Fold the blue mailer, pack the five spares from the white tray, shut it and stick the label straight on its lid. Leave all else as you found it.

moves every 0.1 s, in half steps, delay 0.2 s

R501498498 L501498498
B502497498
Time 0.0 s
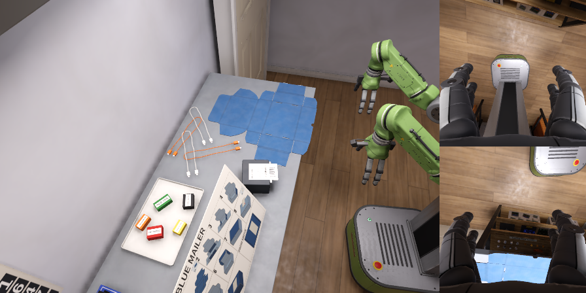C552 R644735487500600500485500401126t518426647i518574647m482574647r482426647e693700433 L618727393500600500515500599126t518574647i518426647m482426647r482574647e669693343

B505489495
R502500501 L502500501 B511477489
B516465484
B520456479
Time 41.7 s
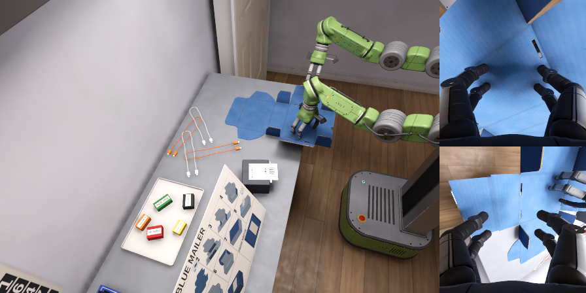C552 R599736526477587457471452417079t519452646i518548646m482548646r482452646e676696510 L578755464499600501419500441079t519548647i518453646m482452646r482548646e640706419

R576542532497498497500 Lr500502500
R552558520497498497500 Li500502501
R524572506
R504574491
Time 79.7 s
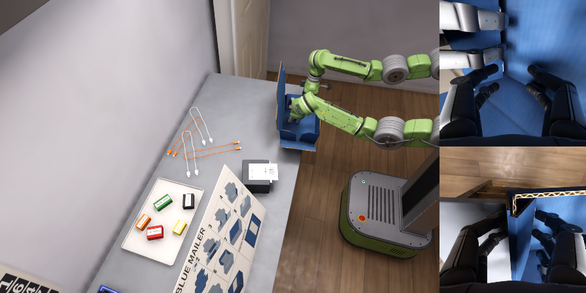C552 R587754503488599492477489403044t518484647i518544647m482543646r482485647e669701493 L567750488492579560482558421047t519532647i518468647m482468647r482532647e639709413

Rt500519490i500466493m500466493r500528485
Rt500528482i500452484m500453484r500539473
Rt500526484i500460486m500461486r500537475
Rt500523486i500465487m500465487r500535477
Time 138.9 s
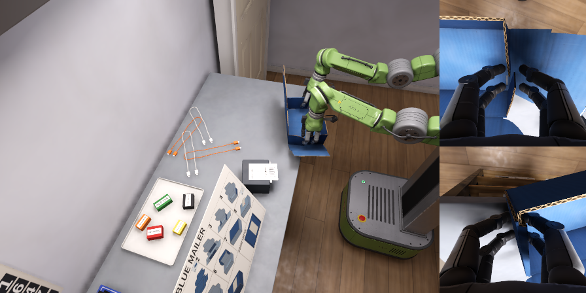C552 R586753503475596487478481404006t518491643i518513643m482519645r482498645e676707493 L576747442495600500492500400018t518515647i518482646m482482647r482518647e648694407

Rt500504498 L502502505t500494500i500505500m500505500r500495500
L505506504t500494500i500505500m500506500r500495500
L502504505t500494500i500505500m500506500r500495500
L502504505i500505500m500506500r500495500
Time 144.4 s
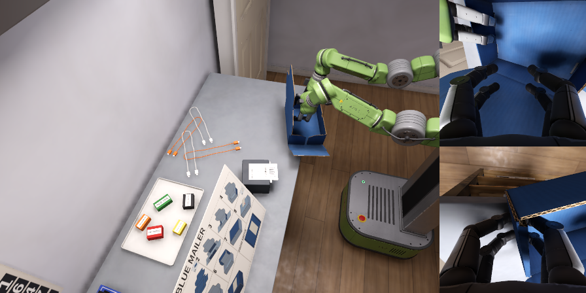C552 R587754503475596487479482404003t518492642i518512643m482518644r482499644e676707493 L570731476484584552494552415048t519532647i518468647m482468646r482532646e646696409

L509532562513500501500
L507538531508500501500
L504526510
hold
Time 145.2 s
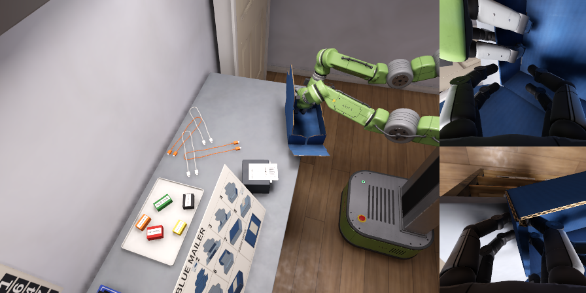C552 R587754503475596487479482404003t518492642i518512643m482518644r482499644e676707493 L571739494484577561493561421048t519532647i518468647m482468646r482532646e646699413

L503518499
L501516498
L503518499
L503522499i500503500
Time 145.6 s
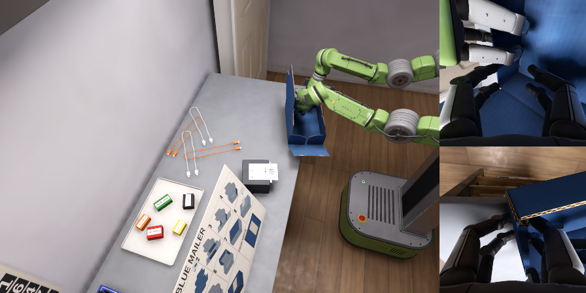C552 R587754503475596487479482404003t518492642i518512643m482518644r482499644e676707493 L571742494484577562493562421049t519532647i518466647m482468646r482532646e646700413

L503522499i500505500
Li500508500
Li500511500
Li500513500
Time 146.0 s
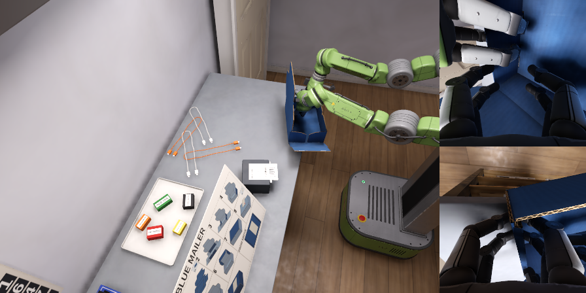C552 R587753503475596487478481404003t518492642i518511643m482517644r482499644e676707493 L571743494484576563493563422056t519532647i518460646m482468646r482532646e646700413

Rt500514492i500474485m500469483r500532476 Li500514500
R502502496t500511495i500478489m500473487r500528481 Li500515500
R502506496t500509496i500481491m500476489r500526483 Li500517500
R502510496t500507497i500484492m500478490r500524485 Li500517500
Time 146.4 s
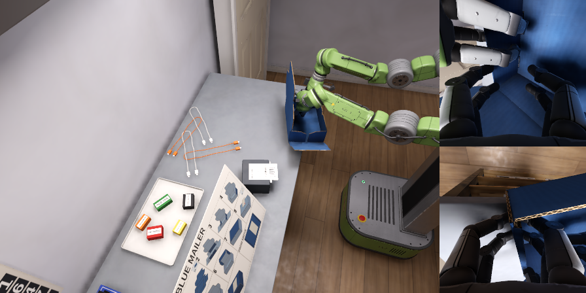C552 R587754503475596487478481404003t518492642i518512643m482517644r482498644e676707493 L571743494484576563493563423055t519532647i518461646m482468646r482532646e646700413

R502514496t500506497i500485493m500480491r500522486 Li500518499
R501516498i500486494m500481492r500521487 Li500518499
R501520498t500505498i500487495r500521488 Li500518498
Ri499488495m499482493r500520489 Li500518498
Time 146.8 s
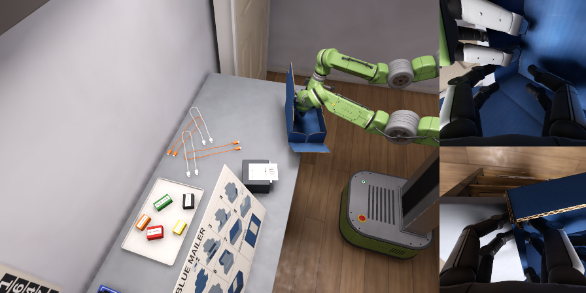C552 R587754503474596487478481404004t518492642i518512643m482518644r482498644e676707493 L571742494484576564493563423052t519532647i518464647m482468646r482532646e646700413

Rt500504499 Li500518498
Li500518498
Rm499482493r499518490 Li500518498
Ri499488495 L503518499i500518498
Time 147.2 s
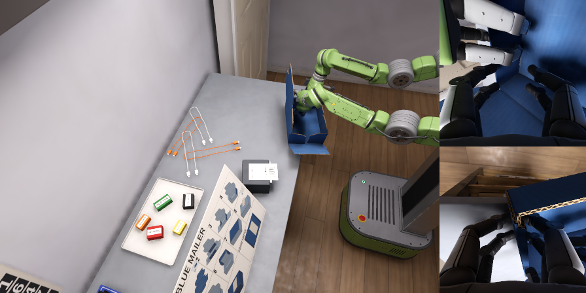C552 R587754503474596487479481404005t518492643i518512643m482518644r482499644e676707493 L571742494484575564493563423050t519532647i518466647m482468646r482532646e646700413

Ri499489495m499483493 L502498494i500518497
Ri499489495 L505476487492498499500i500518497
Rt500504498m500483494 L518462473487494499500
L535456458481492499500i500499500
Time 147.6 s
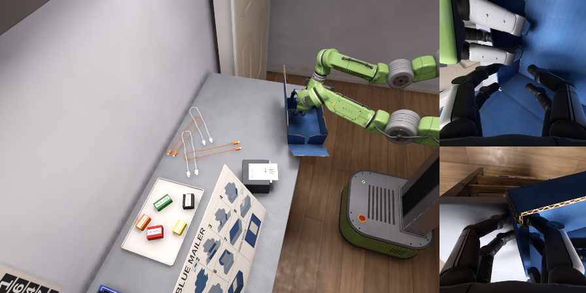C552 R586754503474596487479481404005t518492643i518513643m482519644r482499644e676707493 L572740493484577562494562422038t519532647i518477646m482468646r482532646e646699413

L554464443476488496500i500488502
L568472437472486495500i500486502
L581486452473486497500i500490501
L590496471478490501500
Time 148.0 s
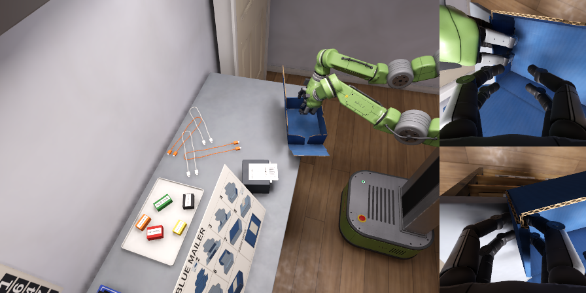C552 R586754503474596487479481404005t518492642i518513643m482519644r482499643e676707493 L582733481481586548502549413042t519532647i518474646m482468646r482532646e655697409

Re500502500 L599504487481494503500i500497500e561516478
L601512497486498503500
L585526503490500504500
L563538505492500503500
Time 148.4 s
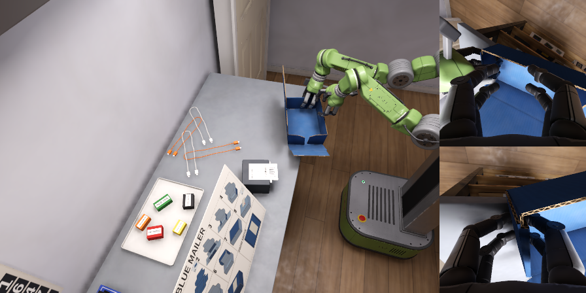C552 R586754503474596487479481404005t518492642i518513643m482519644r482499643e676707493 L602733477476590535506538408047t519532647i518468646m482468646r482532646e669700403

L534558506
L510566506498500499500
L494550504
L486524503
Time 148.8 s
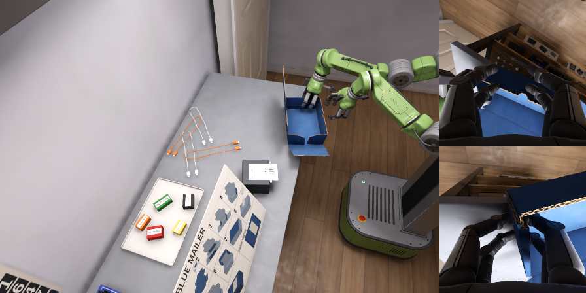C552 R586754503474596487479481404005t518492642i518513643m482519644r482499643e676707493 L611744478474591532506534406048t519532647i518468646m482468646r482532646e674703400

L480508502
L480504502
L487500501
hold
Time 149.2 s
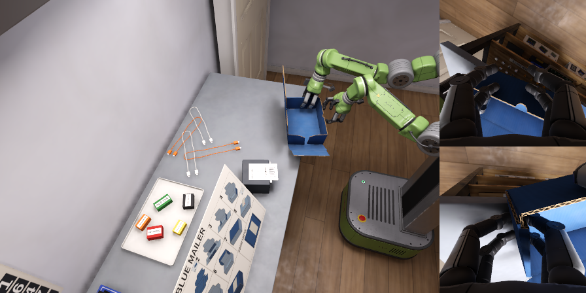C552 R586754503474596487479481404005t518492642i518513643m482519644r482499643e676707493 L607747479475591532506534406048t519532647i518468646m482468646r482532646e672704402

hold
L509488484498498499500t500495500i500505500m500504500r500495500
Re500502500 L518474468496498500500e517498481
L513454449489500500500t500495500m500505500e513490484
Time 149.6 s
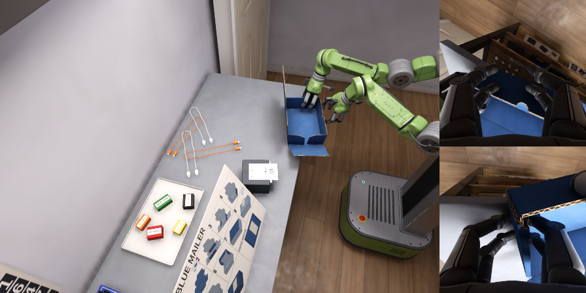C552 R586754503474596487479481404005t518492642i518513643m482519644r482499643e676707493 L608747478475592531506534406046t519531647i518469646m482469646r482531646e672704401

L498440436480502500500t500497499i500504499m500504499r500496499e500484496
L476440433477504499500t500491497i500512497m500512497r500488497e483480510
L457454436474506495500t500498500i500502500m500502500r500498500e467484523
L436468441473512491500t500495499i500507499m500507499r500494499e447482534
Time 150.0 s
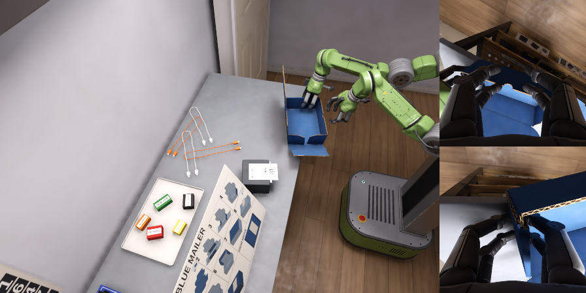C552 R586754503474596487479481404005t518492642i518513643m482519644r482499643e676706493 L607736465474594521504523403033t519524646i518475645m482475646r482525645e673702399

L418482442474516489500t500505502i500495502m500495502r500505502
L410492445476514490500
L412498446480512490500
L416508443487508490500
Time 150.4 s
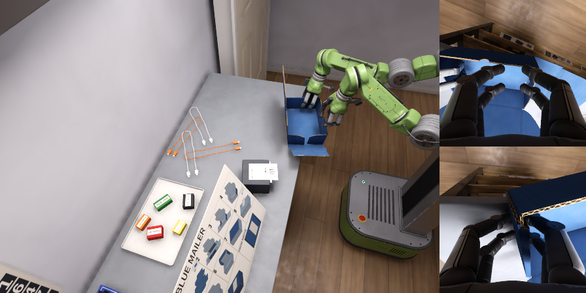C552 R586754503474596487479481404005t518492642i518513643m482519644r482499643e676706493 L592731453483598506496506400032t519525647i518477646m482476646r482524646e660697406

L421516445493504491500
L451512466
L483504489
hold
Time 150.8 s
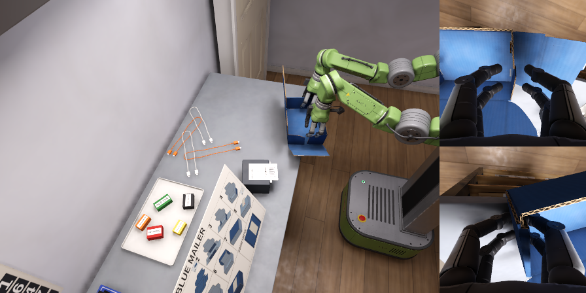C552 R586754503474596487479481404005t518492642i518513643m482519644r482499643e677706493 L577733442490599501492500400036t519526647i518475647m482474647r482525647e648694408

L502500501500500500500
hold
hold
hold
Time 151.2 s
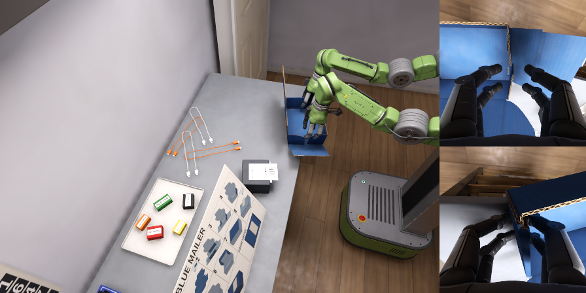C552 R586754503474596487479481404005t518492642i518513643m482519644r482499643e676706493 L577734442490599501492500400036t519526647i518475647m482474647r482525647e648694408

hold
L499500502
L497500503
hold
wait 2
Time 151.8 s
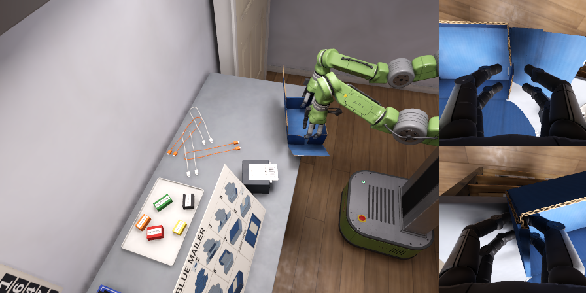C552 R586754503474596487479481404005t518492642i518513643m482519644r482499643e676706493 L576734443490599501492500400036t519526647i518475647m482474647r482525647e648694408

L500528500t500494500i500505500m500505500r500495500
L500556500
L500570500t500494500i500505500m500505500r500495500
L498564499t500494500i500505500m500505500r500495500
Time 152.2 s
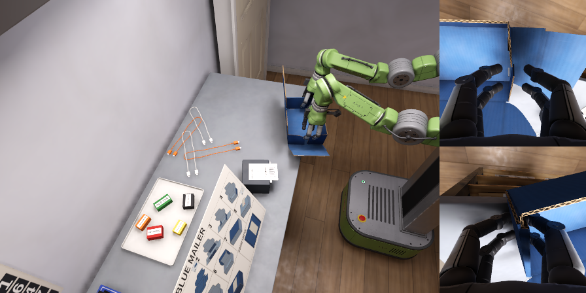C552 R586754503474596487479481404005t518492642i518513643m482519644r482499643e676706493 L576739443490599501492500400029t519522647i518477647m482477647r482523647e648697408

L500542500t500494500i500505500m500505500r500495500
L501520503t500494500i500505500m500505500r500495500
L502508505t500494500i500505500m500505500r500495500
L500506506t500494500i500505500m500505500r500495500
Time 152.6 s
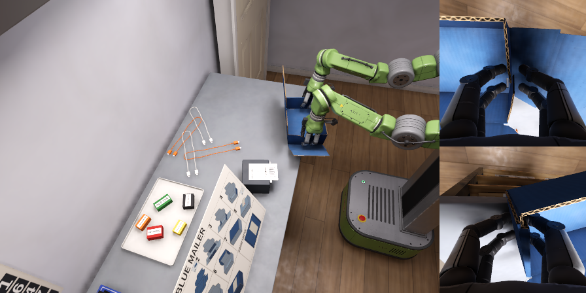C552 R586754503474596487479481404005t518492642i518513643m482519644r482499643e677706493 L576749443490599501492500400016t519515647i518483647m482483647r482517647e649701407

L500506504t500494500i500505500m500505500r500495500
L500506504t500494500i500505500m500505500r500495500
Lt500494500i500505500m500505500r500495500
Li500505500m500505500r500495500
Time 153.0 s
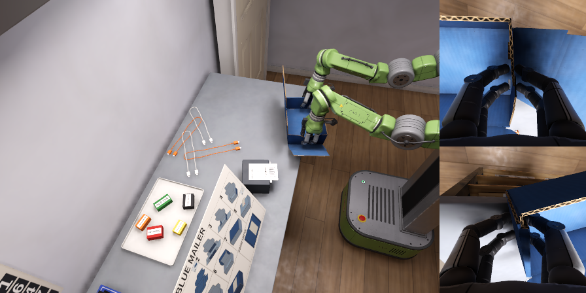C552 R586754503474596487479481404005t518492642i518513643m482519644r482499643e676706493 L576750444490599501492500400004t519508647i518488647m482488647r482512647e649701408

Lt500499500i500501500m500506500r500495500
L500502500t500497499i500503499m500502499r500498499
L498508499500500496500t500486493i500518491m500516492r500484492
L498512499499500491500t500476486i500533480m500530481r500470481
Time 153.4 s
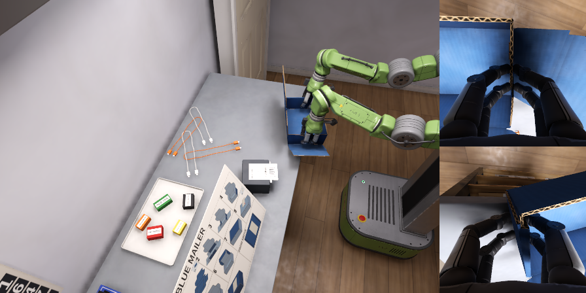C552 R586754503474596487479481404005t518492642i518513643m482519644r482499643e676706493 L576750444490599501492500400001t519506648i518489647m482492647r482509647e649701408

L498516499498500488500t500470480i500541470m500538472r500461472
L500520500498500488500r500463473
L498524499498500488500t500472481m500536474
L498528499498500488500
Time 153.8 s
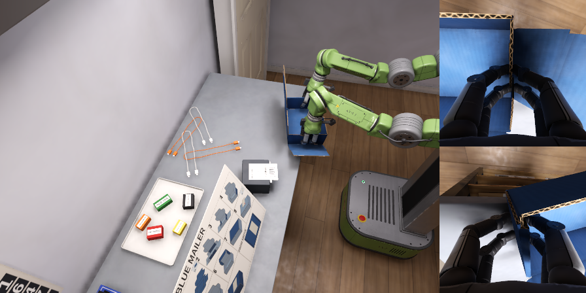C552 R586754503474596487479481404005t518492642i518513643m482519644r482499643e676706493 L576751444496600500492500400000t518503646i518491646m482494645r482506645e646699409

L498532499499500487500i500540472m500536474
L499534497499500487500
L499534497
hold
